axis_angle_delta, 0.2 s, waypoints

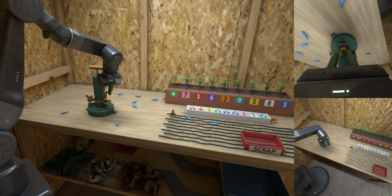R 572 96 990, 5 40 -91, -99 14 0, 32. Base. Camera 32 -677 1341, 69 62 -38, 67 -74 0

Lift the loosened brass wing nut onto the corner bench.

position: 0.1 0.5 -1.1; rotation: 0.00 0.03 -1.00 1.7
